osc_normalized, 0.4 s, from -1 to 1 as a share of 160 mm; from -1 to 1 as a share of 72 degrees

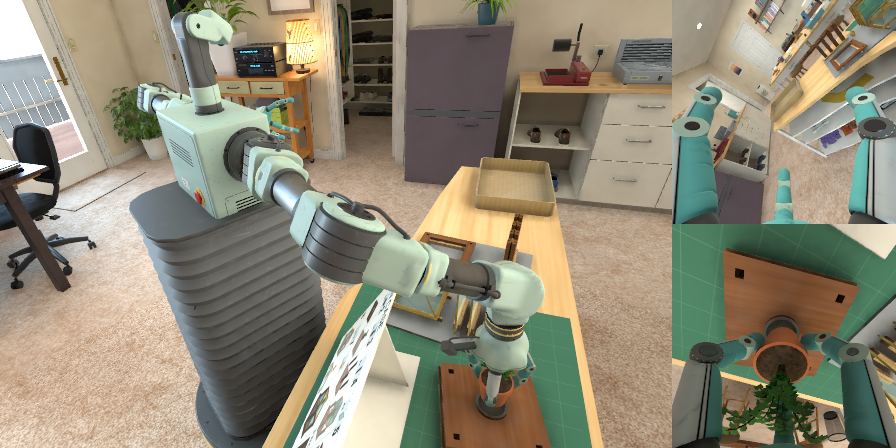R 182 -709 99, 4 -2 -100, 91 41 3, 50, tips 0 -34 146, 26 15 146, -30 18 146. L 419 325 335, 57 -81 -13, -79 -50 -36, 142, tips 0 82 147, 71 -41 147, -71 -41 147. Base. Camera -286 -900 740, 50 69 -52, 78 -62 -7

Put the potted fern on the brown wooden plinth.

[0.002, -0.009, -0.044, 0.003, 0.007, -0.007, 0.51, 0.000, 0.000, 0.000, 0.000, 0.000, 0.000, -0.008, -0.003, 0.000, 0.000, 0.000, 0.000, 0.000, 0.000, 0.000, -1.00, 0.000, 0.000, 0.000, 0.000, 0.000, 0.000, 0.000, 0.000, 0.000, 0.000, 0.000, 0.000]
